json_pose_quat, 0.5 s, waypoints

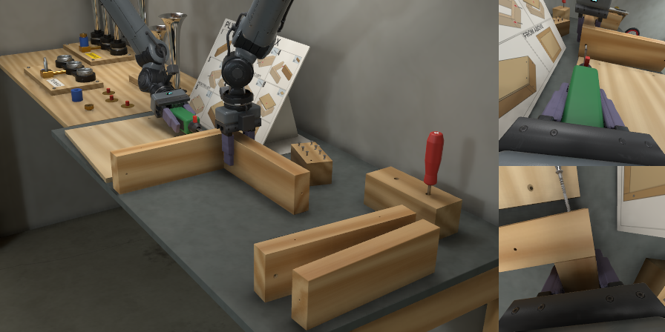R 278 -53 38, 0 0 -100, 97 25 0, 42. L 208 205 39, 24 -91 -34, -97 -26 -1, 46. Base. Camera -108 -1380 612, 27 88 -40, 95 -30 0
{"right": {"position": [0.278, -0.053, 0.038], "rotation": [0.001, 0.611, 0.792, -0.002], "gripper": 0.042}, "left": {"position": [0.208, 0.205, 0.039], "rotation": [0.348, 0.647, -0.500, 0.458], "gripper": 0.046}, "base": [0.000, 0.000, 0.000]}

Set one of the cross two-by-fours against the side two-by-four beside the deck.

{"right": {"position": [0.279, -0.054, 0.039], "rotation": [0.006, 0.610, 0.792, -0.006], "gripper": 0.032}, "left": {"position": [0.213, 0.187, 0.038], "rotation": [0.349, 0.647, -0.499, 0.459], "gripper": 0.036}}
